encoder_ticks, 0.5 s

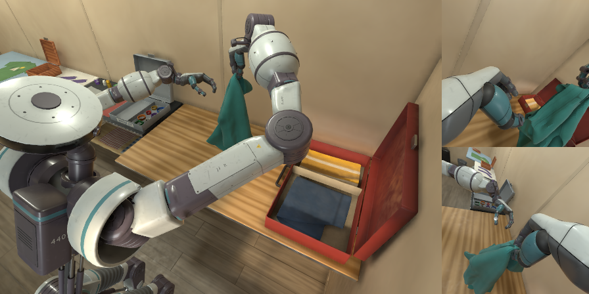R joints 140 42 -88 80 114 -74 -14, 803 -153 520, -1 1 -100, 57 82 0, 0, tips 21 51 151, 25 71 154, 5 65 152. L joints 103 43 -68 81 128 -42 24, 863 54 360, -27 -89 -37, -96 29 0, 50, tips 22 -23 153, 30 -93 154, 6 -93 154. Torso joints 437. Base. Camera -77 -621 1006, 62 41 -67, 51 -86 -4
3643,2527,1044,2962,3342,1211,1893,0,21,51,151,25,71,154,5,65,152,3215,2538,1273,2971,3506,1571,2317,50,22,-23,153,30,-93,154,6,-93,154,437,0,0,2048

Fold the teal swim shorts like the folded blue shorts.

3644,2527,1044,2963,3341,1211,1894,0,26,81,137,29,47,144,6,57,148,3248,2461,1254,2855,3561,1411,2272,47,22,-24,153,30,-92,155,6,-91,154,437,0,0,2048
